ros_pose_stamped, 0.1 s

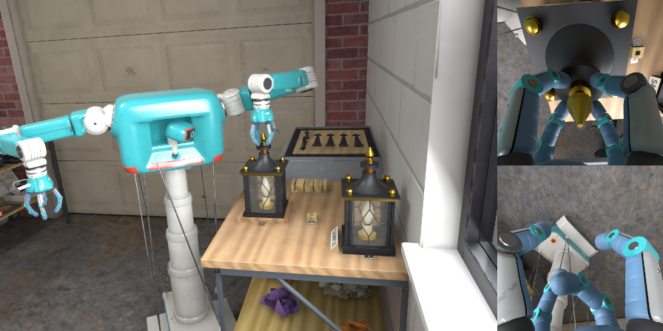R 304 -468 144, 1 1 -100, -100 -6 -1, 15, tips 0 -46 123, 30 0 123, 0 -17 79, -29 0 123. L 330 304 288, 0 0 -100, -19 98 0, 33, tips 0 23 123, 23 0 123, 0 -23 123, -23 0 123. Base. Camera 1678 -168 645, -91 28 -30, 31 95 -6
right_pose: {position: {x: 0.3036, y: -0.4683, z: 0.1438}, orientation: {x: -0.728, y: 0.685, z: -0.001, w: 0.006}}
right_gripper: {position: 0.0154}
right_thumb: {thumb_x: 0.0000, thumb_y: -0.0463, thumb_z: 0.1232}
right_index: {index_x: 0.0297, index_y: 0.0000, index_z: 0.1235}
right_middle: {middle_x: 0.0000, middle_y: -0.0175, middle_z: 0.0795}
right_ring: {ring_x: -0.0294, ring_y: 0.0000, ring_z: 0.1233}
left_pose: {position: {x: 0.3303, y: 0.3042, z: 0.2875}, orientation: {x: -0.096, y: 0.995, z: 0.002, w: 0.001}}
left_gripper: {position: 0.0331}
left_thumb: {thumb_x: 0.0000, thumb_y: 0.0234, thumb_z: 0.1228}
left_index: {index_x: 0.0230, index_y: 0.0000, index_z: 0.1232}
left_middle: {middle_x: 0.0000, middle_y: -0.0231, middle_z: 0.1232}
left_ring: {ring_x: -0.0232, ring_y: 0.0000, ring_z: 0.1231}
base: {forward: 0.0000, left: 0.0000, turn_left: 0.000}

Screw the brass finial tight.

right_pose: {position: {x: 0.3034, y: -0.4683, z: 0.1437}, orientation: {x: -0.728, y: 0.685, z: -0.001, w: 0.006}}
right_gripper: {position: 0.0147}
right_thumb: {thumb_x: 0.0000, thumb_y: -0.0467, thumb_z: 0.1226}
right_index: {index_x: 0.0299, index_y: 0.0000, index_z: 0.1234}
right_middle: {middle_x: 0.0000, middle_y: -0.0176, middle_z: 0.0794}
right_ring: {ring_x: -0.0295, ring_y: 0.0000, ring_z: 0.1232}
left_pose: {position: {x: 0.3298, y: 0.3038, z: 0.2871}, orientation: {x: -0.099, y: 0.995, z: 0.002, w: 0.000}}
left_gripper: {position: 0.0332}
left_index: {index_x: 0.0231, index_y: 0.0000, index_z: 0.1232}
left_middle: {middle_x: 0.0000, middle_y: -0.0232, middle_z: 0.1231}
left_ring: {ring_x: -0.0241, ring_y: 0.0000, ring_z: 0.1236}
base: {forward: 0.0001, left: 0.0000, turn_left: 0.000}
